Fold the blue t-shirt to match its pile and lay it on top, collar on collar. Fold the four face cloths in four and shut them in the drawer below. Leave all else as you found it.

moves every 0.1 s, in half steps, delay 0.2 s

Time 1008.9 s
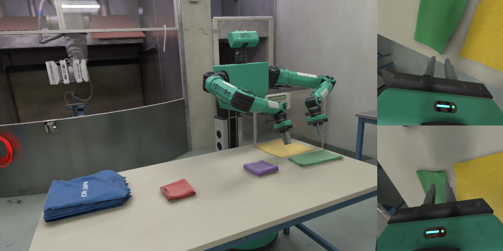C513 R636623603512592462472540587024e560548566 L694621621511594469452532581024e744551709

R471482491519498505500 L501488492513480511500
R466484487519498505500 L502490490513480511500e499492474
R465484485517498506500 L502490490512480509500
R461484483517498506500 L502490488511480511500
R460484483519500507500 L504494489513480511500
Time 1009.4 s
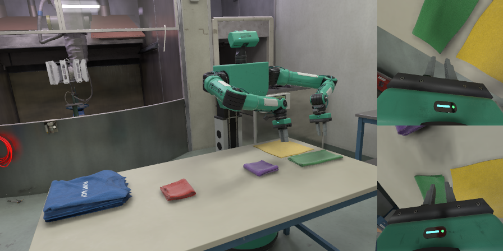C513 R630618601508597478468523592024e548545563 L695618618505598482434517573024e743550703

R458484482517500506500e445486494 L503494486513480511500
R456486481517498506500e448482495 L502494484511480511500
R460488483515498506500 L503496486510482508500
R467492485511500504500 L502496488510486508500
R476492489508500501500 L502496490506490507500
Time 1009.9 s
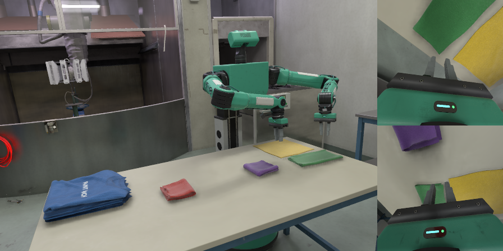C513 R619614595502600494466506594024e533541561 L696617615497600493421502561024e743551698

R484494492506500502500 L502498494503492503500
L498498499502496501500
R496498500
R497500501500500500500
hold
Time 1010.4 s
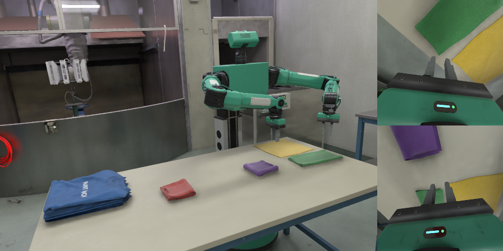C513 R615613593500600500466500594024e529541561 L696617613494600497416496555024e742551696

R497498501500500500506 L497498501500500500516
R494498500 L493500497500496500500
R486498497 L484500492500492500500
R479498494 L473498486501488498500
R472496489 L464498482501484498500
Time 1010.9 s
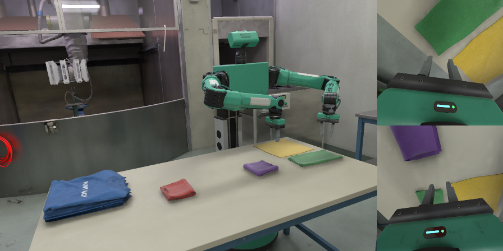C513 R613613593500600500466500594030e527541561 L695617612494600497415496552040e742552695

R464496487 L455500477501480498500
R458496486 L450502475503478497500
R458498486 L447504471503476497500
R458498486 L447504471501476496500e477508442
R459496484 L448506474501476496500
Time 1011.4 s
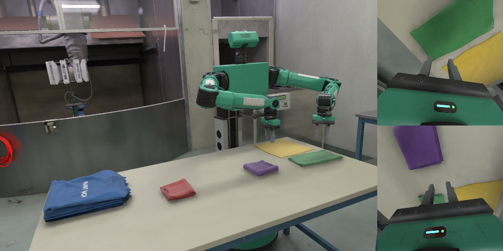C513 R604613589500600500466500594030e516540562 L684618605496600498406497535040e737555683

R458494486 L448506474501476498500
R458496486 L447508476501476498500
R458496486 L450508475501476498500
R458496486 L450510475501474498500
R460496487 L450510475501476496500
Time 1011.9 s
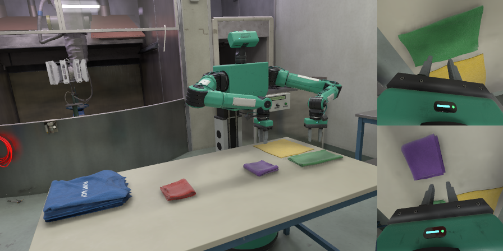C513 R593612584500600500466500594030e504538566 L670620597499600499401499513040e730559669

R461498485e458492514 L450512475502478494500
R459498484e456486515 L449518476501478492500
R458496486 L449524476500478489500
R460494487500500500500 L451528477501480487500
R460496487 L452532480502482490500
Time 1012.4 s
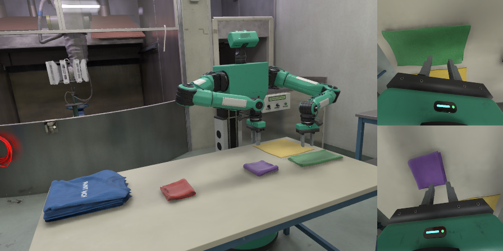C513 R582612580500600500466500594030e491536570 L656625590505600501401505491040e719564655

R463496486 L457532479502482490500
R466496487 L463530484501484492500
R472496489 L468526488498488493500e460512470
R481496495 L478520492500492496500
R488496498 L485512494500494496500
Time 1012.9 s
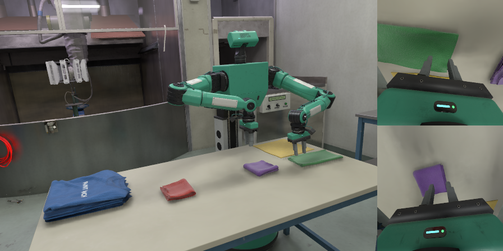C513 R572611576500600500466500594030e481535576 L645634585514599504404514476040e706569645

R494498500 L494506500
hold
hold
hold
hold
hold
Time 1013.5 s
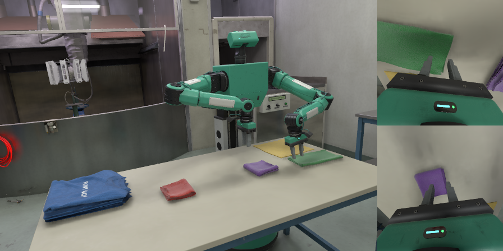C513 R570611575500600500466500594030e479535577 L643636583516599504405516473040e703570643

R503498503 L503498503
hold
R503498503
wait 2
L501504503
L499510502
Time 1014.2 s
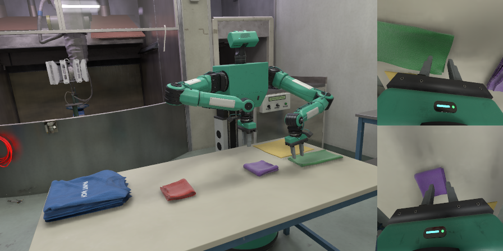C513 R570611575500600500466500594030e479535577 L643636584516599504405516473040e703570643

L499518502
L499524502
L499528502
L499528502
L499522502
